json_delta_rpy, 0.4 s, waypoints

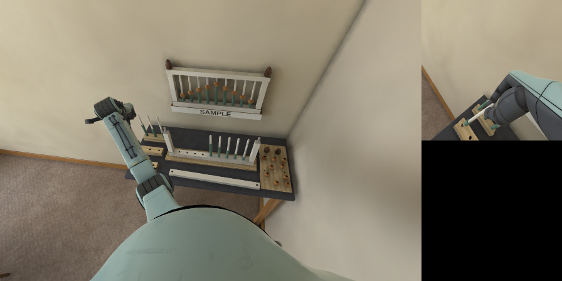R 759 301 1039, 6 0 -100, 100 6 6, 0, tips 19 43 149, 22 66 151, 8 53 77, -13 50 69. Base. Head -9 53. Camera 104 -12 1687, 60 -10 -79, -16 -99 0

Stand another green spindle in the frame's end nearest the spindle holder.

{"arm": {"position": {"x": -23.6, "y": -39.1, "z": 12.5}, "rotation": {"roll": -0.1, "pitch": 0.2, "yaw": 0.0}, "thumb": {"thumb_x": 1.8, "thumb_y": 10.3, "thumb_z": -2.9}, "index": {"index_x": 2.2, "index_y": -10.1, "index_z": -4.3}, "middle": {"middle_x": 0.0, "middle_y": 1.5, "middle_z": -0.6}, "ring": {"ring_x": 0.0, "ring_y": 0.6, "ring_z": -1.3}}, "base": {"forward": -0.1, "left": 0.0, "turn_left": 0.0}, "head": {"pan": 0.1, "tilt": 0.0}}
